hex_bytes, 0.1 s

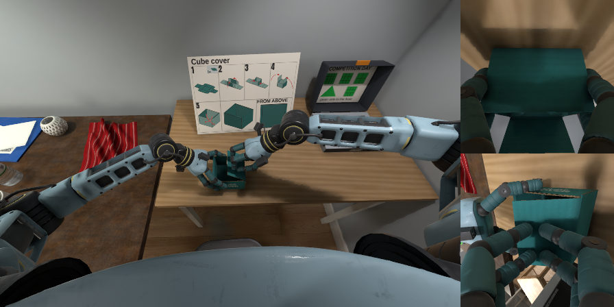R 20 487 265, -61 79 -2, 79 61 2, 6, tips 19 -13 128, 19 10 127, -19 10 127, -19 -9 127. L -39 550 266, 66 75 3, -3 -1 100, 102, tips 19 59 132, 19 -59 133, -19 -59 133, -19 59 133. Base. Head -4 58. Camera 598, 0 85 53, 100 0 0

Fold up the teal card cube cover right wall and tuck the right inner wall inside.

7FE8187F677E8017FBBCB8007E38058008378088008218038007E3803800800800800800800369800800800800800800800800800800800800800800800800800
